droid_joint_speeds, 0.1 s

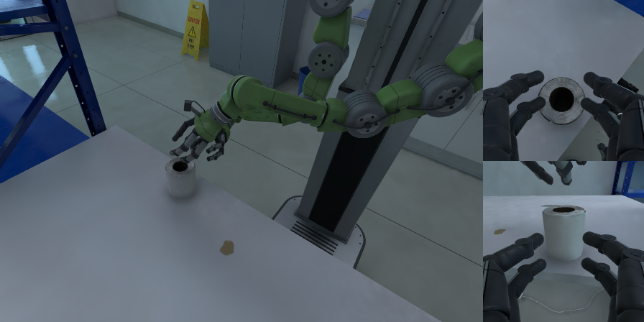R joints 83 -11 5 79 121 -111 18, 361 -417 824, 98 17 -8, 17 -98 0, 45, tips 18 -30 146, 18 31 146, -18 31 146, -18 -31 147. L joints -59 29 18 54 153 68 -97, 474 -396 921, 46 -52 -72, -76 -66 0, 46, tips 18 31 146, 18 -31 147, -18 -31 147, -18 31 146. Torso joints 722. Camera 892 69 1439, -63 -39 -67, -58 81 7

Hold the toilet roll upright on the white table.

[-0.01, 0.06, -0.07, -0.12, -0.01, 0.03, -0.14, 0.64, 0.000, 0.000, 0.000, 0.000, 0.000, 0.000, 0.000, 0.000, 0.000, 0.000, 0.000, 0.000, 0.00, 0.00, -0.07, -0.01, 0.02, -0.10, 0.05, 0.63, 0.000, 0.000, 0.000, 0.000, 0.000, 0.000, 0.000, 0.000, 0.000, 0.000, 0.000, 0.000, 0.025]
